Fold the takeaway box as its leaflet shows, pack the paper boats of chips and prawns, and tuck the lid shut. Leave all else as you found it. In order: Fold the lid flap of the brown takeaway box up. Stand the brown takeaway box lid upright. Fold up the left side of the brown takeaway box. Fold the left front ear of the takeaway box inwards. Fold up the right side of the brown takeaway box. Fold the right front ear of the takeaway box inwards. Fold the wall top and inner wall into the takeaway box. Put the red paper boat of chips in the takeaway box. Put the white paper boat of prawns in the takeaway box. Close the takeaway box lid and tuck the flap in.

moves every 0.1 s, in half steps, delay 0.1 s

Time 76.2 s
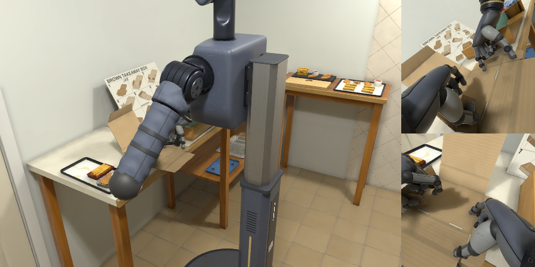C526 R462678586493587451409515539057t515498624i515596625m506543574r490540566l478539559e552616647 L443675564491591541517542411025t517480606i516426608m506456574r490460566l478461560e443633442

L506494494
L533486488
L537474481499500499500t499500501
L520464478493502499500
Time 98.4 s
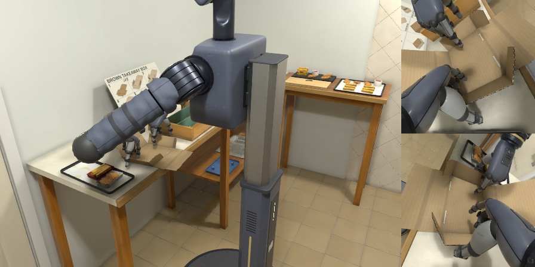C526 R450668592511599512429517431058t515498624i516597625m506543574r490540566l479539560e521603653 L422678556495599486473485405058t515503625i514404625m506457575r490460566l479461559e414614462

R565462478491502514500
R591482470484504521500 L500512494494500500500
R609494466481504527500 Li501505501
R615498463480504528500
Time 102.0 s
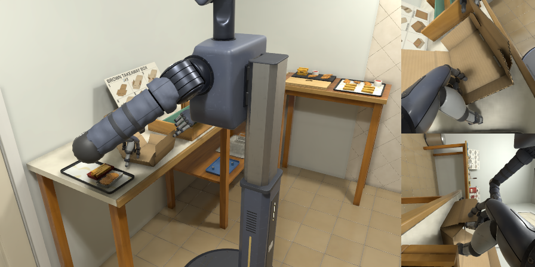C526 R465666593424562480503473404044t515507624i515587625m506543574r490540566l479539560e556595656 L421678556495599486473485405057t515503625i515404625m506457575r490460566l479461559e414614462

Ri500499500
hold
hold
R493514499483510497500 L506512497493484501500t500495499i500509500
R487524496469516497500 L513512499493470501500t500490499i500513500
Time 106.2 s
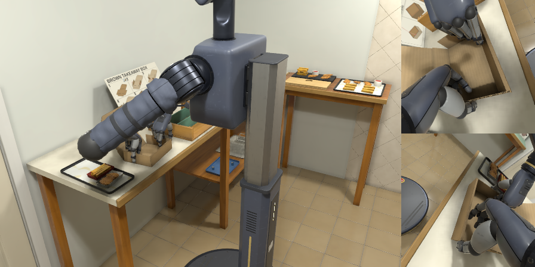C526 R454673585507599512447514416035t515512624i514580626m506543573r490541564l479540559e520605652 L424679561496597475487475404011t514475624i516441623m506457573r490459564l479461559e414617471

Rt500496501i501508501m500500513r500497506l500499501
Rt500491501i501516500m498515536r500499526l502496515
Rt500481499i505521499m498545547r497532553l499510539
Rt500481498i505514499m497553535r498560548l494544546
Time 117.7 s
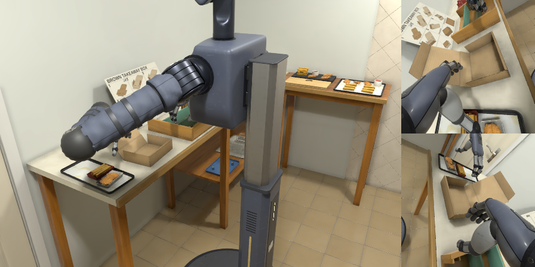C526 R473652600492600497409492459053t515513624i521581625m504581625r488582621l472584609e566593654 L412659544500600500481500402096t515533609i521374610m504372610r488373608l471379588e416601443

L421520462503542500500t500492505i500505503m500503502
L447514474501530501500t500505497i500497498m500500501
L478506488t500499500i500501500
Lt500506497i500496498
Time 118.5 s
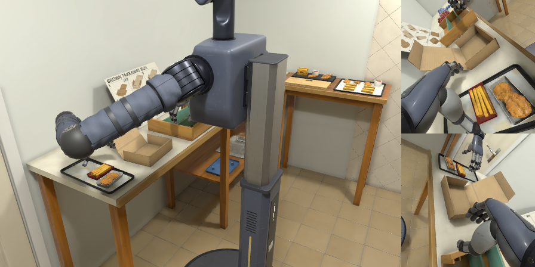C526 R473652600492600497409492459053t515513624i521581625m504581625r488582621l472584609e566593654 L394663536501600502453502412096t515531612i521375612m504375612r488374609l471379588e414601446

L499538496500506500500t500487508i500513509m500512509r500513509l501511510
L499550496501506499500i500512509m500512509r500513509l501512510
L499548499i500511507m500512507r500512507l501511508
L499540499i500514505m500513504r500513504l500510506
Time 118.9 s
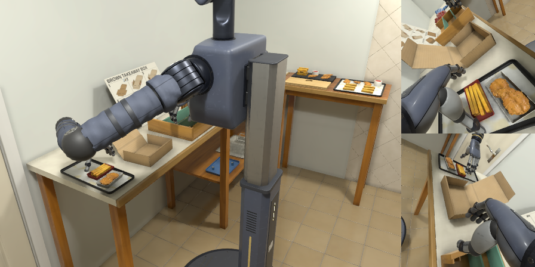C526 R473652600492600497409492459053t515513624i521581625m504581625r488582621l472584609e566593654 L394670535501600502450503414096t515521618i521386620m504386621r488386618l472390598e415604448

L501536499t500498501i500515503m500513502r500513502l500510506
L500526500t500494503m500510501r500512500
L500514500t500490504i500502500m500512500r500511500
Lt500495502i500498501m500506501r500504500l501503501
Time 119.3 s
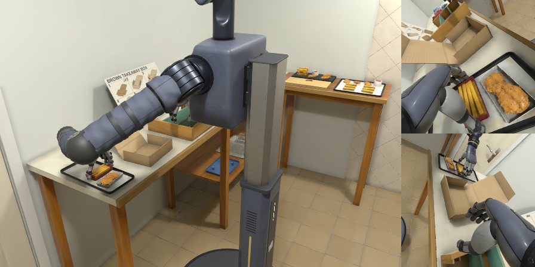C526 R473652600492600497409492459053t515513624i521581625m504581625r488582621l472584609e566593654 L394678535501600503450503414096t515517621i521403625m504401625r488403622l472402605e416608450

Lt500501499m499501500r500499500l501504502
Lt500492502i500506500r500501500l500504502
Lt500486504i500510500m500502500
Lt499482504i500510500m500504500r500503500
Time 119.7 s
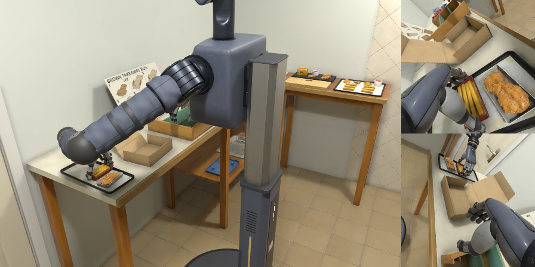C526 R473652601492600497409492459053t515513624i521581625m504581625r488582621l472584609e566593654 L394678535501600503450503414096t516516621i520402626m504403625r488404621l472406607e416608450

Lt499483504i500507501r500504501
Lm500505500
L501502499500502500500i500508501
hold
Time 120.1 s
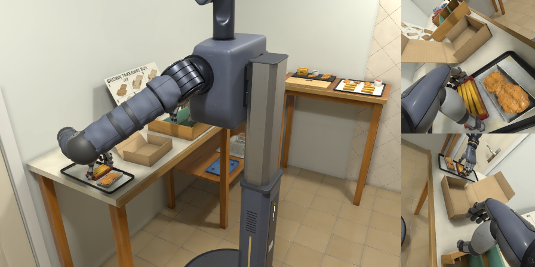C526 R473652600492600497409492459053t515513624i521581625m504581625r488582621l472584609e566593654 L394678535501600503450503414096t515514622i520404625m504403625r487404622l472408608e416608450

hold
L500488500
L500470500
L501448501
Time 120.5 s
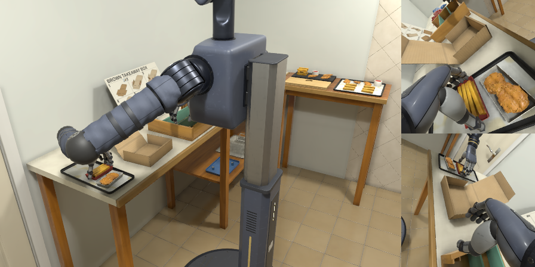C526 R473652600492600497409492459053t515513624i521581625m504581625r488582621l472584609e566593654 L394676535501600503449503414095t515514622i520404625m504404625r487404622l472408608e416608449

L508436506e492470486
L527444519500498500500e490474493
L546462536
L566480553499496499500
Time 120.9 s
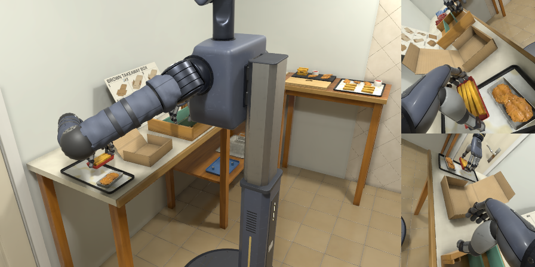C526 R473652600492600497409492459053t515513624i521581625m504581625r488582621l472584609e566593654 L398664538501600502450502414095t515514622i520404625m504404625r487404622l472408608e414602447

L578492563
L586496567501496499500
L586498567
L586498567500496500500
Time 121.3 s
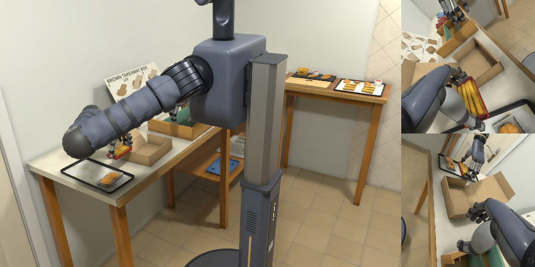C526 R473652601492600497409492459053t515513624i521581625m504581625r488582621l472584609e566593654 L415663552501600502452503412095t515514622i520404625m504404625r487404622l472408608e413605452

L587498566500496500500
L586496567501496501500e494520559
L583496565500496500500
L567496552501496499500
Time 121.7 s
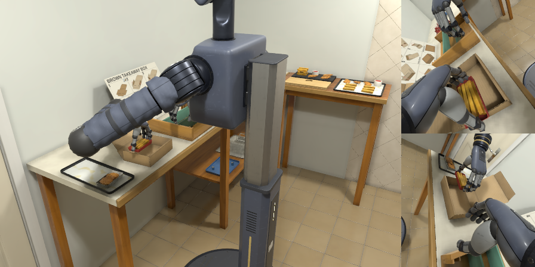C526 R473652601492600497409492459053t515513624i521581625m504581625r488582621l472584609e566593654 L434662567500600502455502411095t515514622i520404625m504404625r487404622l472408608e411610465

L546498536
L525498517
hold
hold
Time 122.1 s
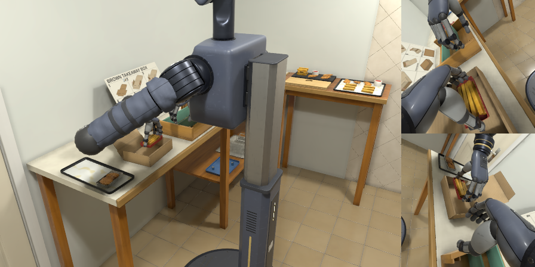C526 R473652601492600497409492459053t515513624i521581625m504581625r488582621l472584609e566593654 L443662573501600503456503410095t515514622i520404625m504404625r487404622l472408608e412614474

hold
L500500500t498484504m501504500r500503500
hold
L497500500
hold
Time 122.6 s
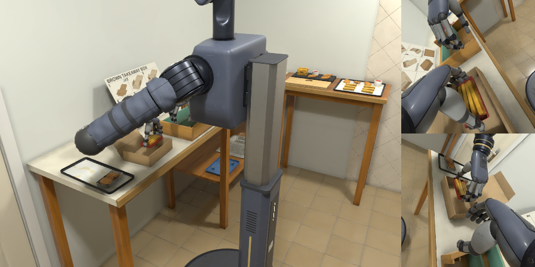C526 R473652601492600497409492459053t515513624i521581625m504581625r488582621l472584609e566593654 L443662573501600503456503410095t515514622i521404625m505404625r487404622l472408608e412614474

L499500499
hold
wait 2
L503520506
L506540511t500485503
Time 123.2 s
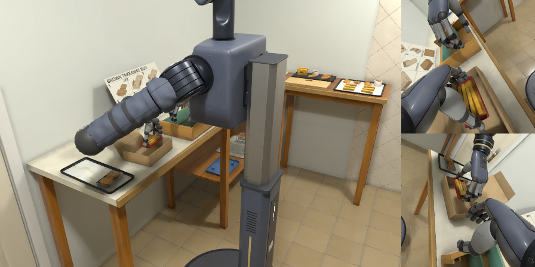C526 R473652601492600497409492459053t515513624i521581625m504581625r488582621l472584609e566593654 L442662573501600503456503410095t515514622i521404625m505404625r487404621l472408608e412614474

L503546509499500501500
L500542503
L500540500
L500538500
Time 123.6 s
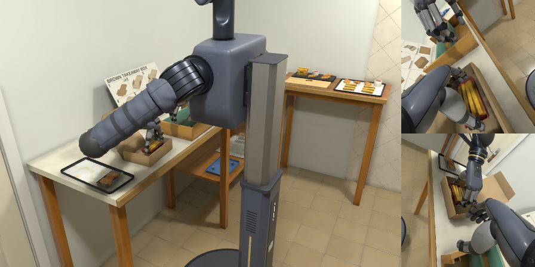C526 R473652601492600497409492459053t515513624i521581625m504581625r488582621l472584609e566593654 L443671575501600502456502410095t515514622i521404625m505403625r487404621l472408608e414618476

L500530500
L499522499
hold
hold
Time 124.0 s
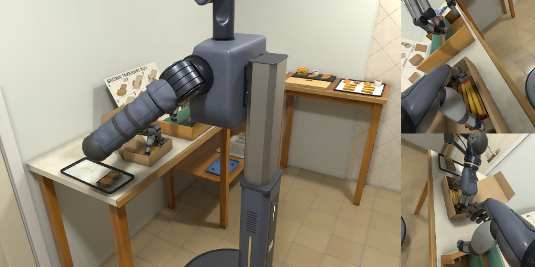C526 R473652601492600497409492459053t515513624i521581625m504581625r488582621l472584609e566593654 L443678575501600502456502410095t515514622i521404625m505403625r487404621l472408608e416620476

R500500500
hold
L500502500t499489503i499507501m500504500
L500500500t500496501i500502500m500501500r500501500
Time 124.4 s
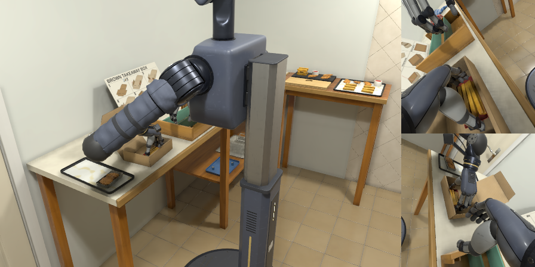C526 R473652601492600497409492459053t515513624i521581625m504581625r488582621l472584609e566593654 L443678575500600502456502410095t516514622i521404625m505403625r487404621l472408608e416620476

L500498500t500501500i500499500m500499500r500499500
L500494500t500502500i500498500m500497500r500497500l500498499
L500486500t500502499i500497500m500496500r500496500l500496499
L500468500t500503499i500496500m500496500r500495500l500495498
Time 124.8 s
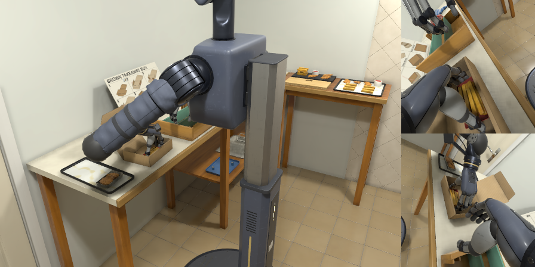C526 R473652601492600497409492459053t515513624i521581625m504581625r488582621l472584609e566593654 L443677575501600502456502410096t515517621i521402625m504401625r487402621l472408608e416620476

L500450500t500506496i500487496m500488497r500487497l499484491
L500436500t500504498m500488497r500488497l500486492
L501432499t500500499
L500456500
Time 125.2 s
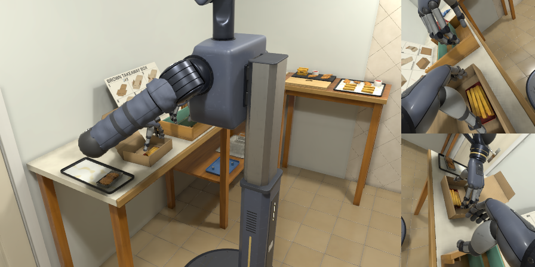C526 R473652601492600497409492459053t515513624i521581625m504581625r488582621l472584609e566593654 L443666575500600502456502410096t516522618i521390622m504389622r487389619l472394601e414617475

L500486500l499496497
hold
Lt500499500
L496500493t500502498i500495497m500496497r500495497l500496497
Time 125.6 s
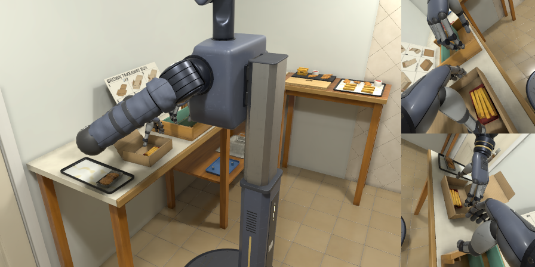C526 R473652601492600497409492459053t515513624i521581625m504581625r488582621l472584609e566593654 L443662575501600502456502410096t515520619i521389621m504387622r487388618l472392600e412615476

L471502456t500509495i500487491m500489492r500487491l498487488
L442502414t500512493i500488491m500489492e495466407
L429502393t499509494m500492494r500493494e503456391
L428502392l500496496e513456393
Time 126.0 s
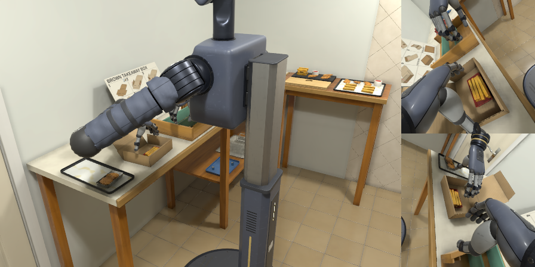C526 R473652601492600497409491459053t515513624i521581625m504581625r488582621l472584609e566593654 L434662563500600502456502410096t516529614i521377613m504377614r487376610l471382592e412611465

L430504395t500501498r500499499l499497496e519456403
L430504397
L430504397497498500500
L432504399
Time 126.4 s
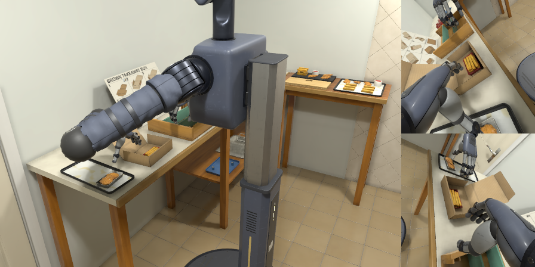C526 R473652601492600497409492459053t515513624i521581625m504581625r488582621l472584609e566593654 L419663539500600503456503410096t515532611i521375611m504375613r487374609l471381590e416602443

L442504414
L457502436
L476500467
hold
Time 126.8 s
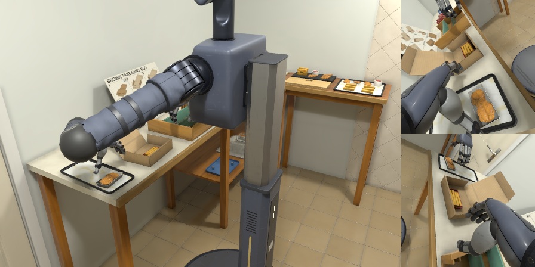C526 R473652600492600497409492459053t515513624i521581625m504581625r488582621l472584609e566593654 L407664522501600502457502410096t515532611i521375611m504375613r487374609l471381591e421595431

hold
L501500501
L501504499t500498502i500504503m500504503r500504503l501505504
L499526493500496500500t500491507i500512509m500512509r500512509l501512510
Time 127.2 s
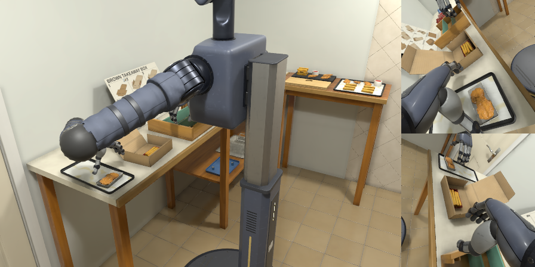C526 R473652601492600497409492459053t515513624i521581625m504581625r488582621l472584609e566593654 L407664522501600502457502410096t515531611i521376612m504375613r487374609l471381591e422594431

L497548491500492500500t500489507m500512508l500512510
L499550493500492500500t500491506i500513508m500512508r500512508l500511507
L500542497t500494503i500513506m500512505r500512505l500511506
L501538499t500496502i500513504m500512503r500513503l500507504
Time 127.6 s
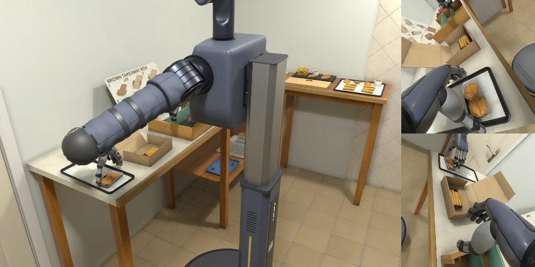C526 R473652601492600497409492459053t515513624i521581625m504581625r488582621l472584609e566593654 L407673521501600502461502408096t515520619i521390622m504389623r487389619l472398603e423597431

L500532500t500494503i500510502m500512501r500511501
L500520500t500492504i500509501m500513501r500513500l500505502
Lt500489503i500500501m500511500r500506500l501504502
Lt500496501i500501500m499500500r500501500
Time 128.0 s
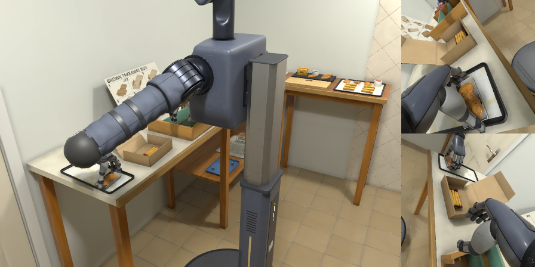C526 R473652601492600497409492459053t515513624i521581625m504581625r488582621l472584609e566593654 L407678521500600502461502408096t515517621i521404625m504404625r487404621l472406607e423600432

Lt500490503i500504500m500499500r500502501
Lt500484505i500508501m500501500
Lt500482505i500508501m500504500
Lr501502500
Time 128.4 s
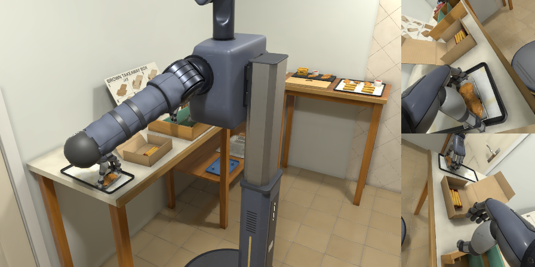C526 R473652601492600497409492459053t515513624i521581625m504581625r488582621l472584609e566593654 L407678521500600501461501408096t515515622i521404626m504403625r487403621l473407608e423600432

Li500508501m500505500l500501500
hold
Lr500503501
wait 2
L500488500
L500470500t499483504r500502500
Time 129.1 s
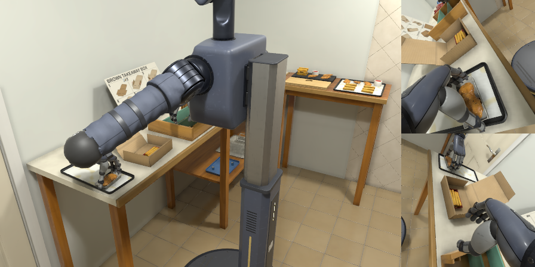C526 R473652601492600497409492459053t515513624i521581625m504581625r488582621l472584609e566593654 L407678521500600501461501408096t515515622i521404626m504404625r487403622l473408608e423600432

L500448503e497472489
L506436509
L512444530
L519462554
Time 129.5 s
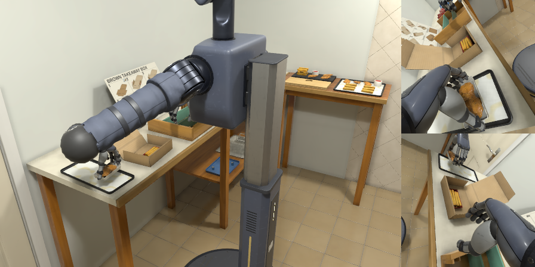C526 R473652601492600497409492459053t515513624i521581625m504581625r488582621l472584609e566593654 L407667522500600502461502408095t515514622i521404626m504404625r487403621l473408608e422595430

L527480580500502500500
L533492597500504500500
L537496604
L538498602500502500500e468530585
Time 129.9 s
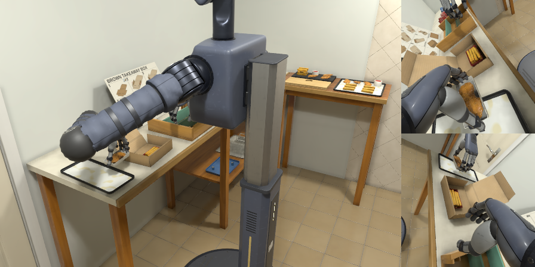C526 R473652601492600497409492459053t515513624i521581625m504581625r488582621l472584609e566593654 L414663540500600502459502409095t515514622i521404626m504404625r487402621l473408608e417600440

L537498601500504500500
L537496601
L537496601501502501500
L536498599501502501500
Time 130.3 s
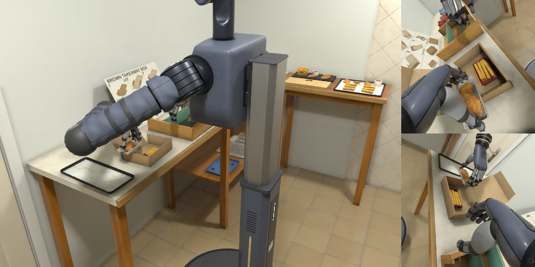C526 R473652601492600497409492459053t515513624i521581625m504581625r488582621l472584609e566593654 L422662563501600501458501409095t515514622i521404626m504404625r487402621l473408608e411607460

L532498584
L523496564501502501500
L512498533
hold
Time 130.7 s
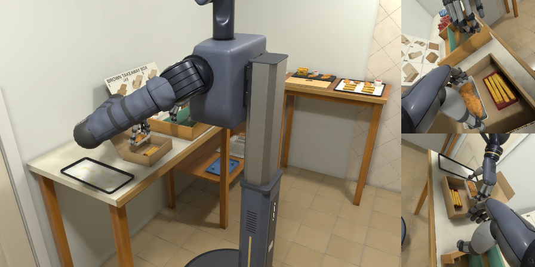C526 R473652601492600497409492459053t515513624i521581625m504581625r488582621l472584609e566593654 L428662580500600501456501410095t515514622i521404626m504404625r487402621l473408608e410611479

hold
hold
hold
hold
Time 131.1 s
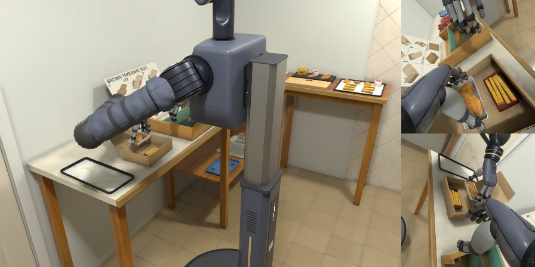C526 R473652600492600497409492459053t515513624i521581625m504581625r488582621l472584609e566593654 L428662580500600502456501410095t515514622i521404626m504404625r487402621l473408608e410611480

L501520507
L504540510
L504546507
L500542503e506510506
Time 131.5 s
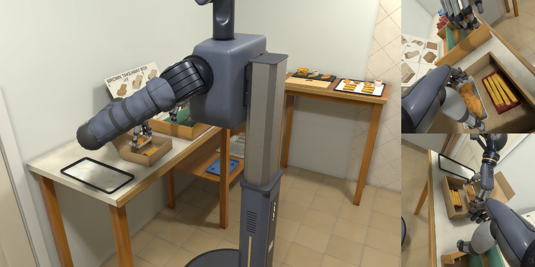C526 R473652601492600497409492459053t515513624i521581625m504581625r488582621l472584609e566593654 L429668581500600502456502410095t515514622i521404626m504404625r487402621l473408608e411613481

L500542500
L500538500t499485504i499509501m501504500
L501530499
L499520499
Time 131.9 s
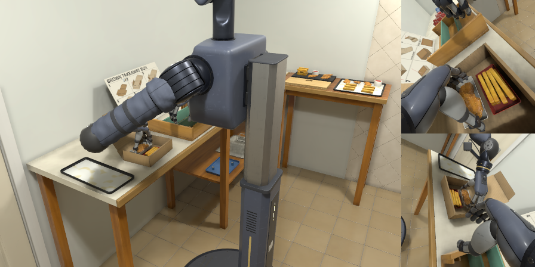C526 R473652601492600497409492459053t515513624i521581625m504581625r488582621l472584609e566593654 L429677581500600502456501410096t515515622i520404626m504404625r487403621l473408608e413616482

L500510500
hold
hold
Lt499488503i500506501m500503500l500501501
L500498500t500496501i500502500m500501500r500501500l500500501
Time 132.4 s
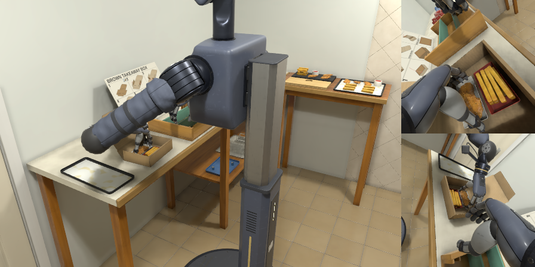C526 R473652601492600497409492459053t515513624i521581625m504581625r488582621l472584609e566593654 L429679581500600502456501410096t515515622i520405626m504404625r487403621l473408608e414617482

L500492500t500501500i500499500m500499500r500499500l500499500
L499484499t500502499i500498500m500498500r500498500l500498499
L500468500t500503498i500497500m500496500r500496500l500496498
L500452500t500507496i500495500m500491500r500491500l500492497
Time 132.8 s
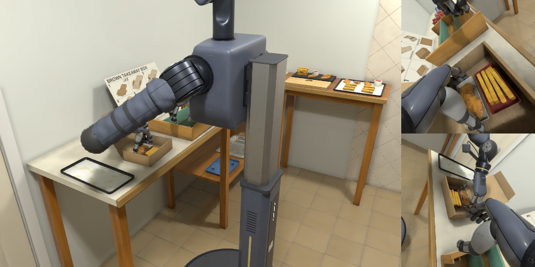C526 R473652601492600497409492459053t515513624i521581625m504581625r488582621l472584609e566593654 L429677581500600502456501410096t515516621i520403625m504403625r487402621l473408608e413617482

L500438500t500503498i500489497m500488498r500489498l499488494
L500432500t500499501l499487493
L501456499t500495502
hold
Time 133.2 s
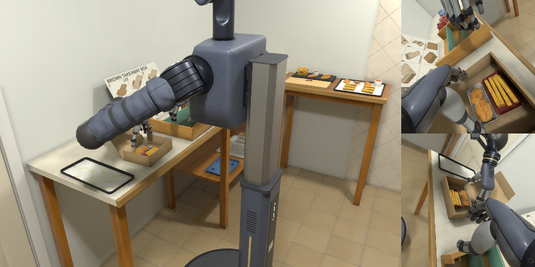C526 R473652601492600497409492459053t515513624i521581625m504581625r488582621l472584609e566593654 L429664581500600502456502410096t515520619i520393623m504391624r487390620l473399604e410612481

L500500500
Li501499499l500497498
R493496499500502500500 L497500491500498500500t500497502i501505502m500505502r501504502l499504503
R449478491500512494500 L488496448499484499500t500490504i500511503m500512502r501512502l499511505
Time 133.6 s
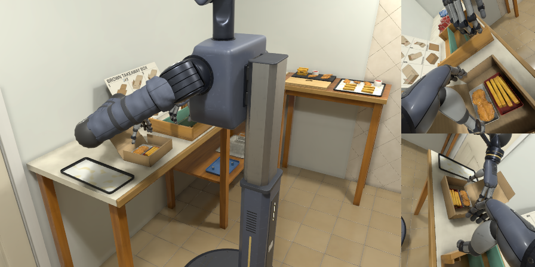C526 R473652601492600497409492459053t515513624i521581625m504581625r488582621l472584609e566593654 L429662581500600502456502410096t515516621i521391622m504389623r487389620l473397603e410611481

R404460482502522487500e376578501 L476494401499468499500t500489504m500512502r500512502l499509505
R381450476503528483500 L470494381500464500500t500490502i500507501m500512500r500512500l500501501
R377448475504528482500 L472494388500466500500t500494500i500512500m500512500r500512500l500504502
R381448476504528484500 L481494418499474499500t500493500i500513500m500512500r500512500l501508502
